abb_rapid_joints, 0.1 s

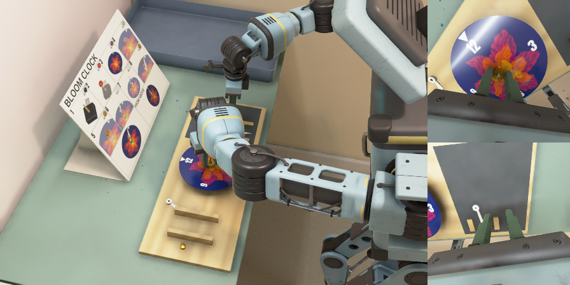R joints 82 50 -80 95 -106 83 -143, 483 -291 885, 0 0 -100, 15 -99 0, 29. L joints 94 -5 -105 58 88 -73 -171, 500 -63 861, 0 0 -100, -83 -56 0, 24. Torso joints 487. Base. Camera 301 901 2031, 13 -66 -74, -97 -23 3
T_ROB_R: MoveAbsJ [81.5,49.7,-80.5,95.4,-105.6,83.2,-143.5], vmax, fine, tool0;
T_ROB_R: g_MoveTo 28.5;
T_ROB_L: MoveAbsJ [94.3,-5.4,-105.0,58.4,88.1,-72.6,-170.6], vmax, fine, tool0;
T_ROB_L: g_MoveTo 23.9;
Set_torso [486.7];
Set_base [0.0,0.0,0.0];

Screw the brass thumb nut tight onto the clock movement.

T_ROB_L: MoveAbsJ [94.4,-5.3,-104.9,58.6,88.1,-72.7,-171.0], vmax, fine, tool0;
T_ROB_L: g_MoveTo 0.0;
Set_base [0.0,-0.2,0.0];
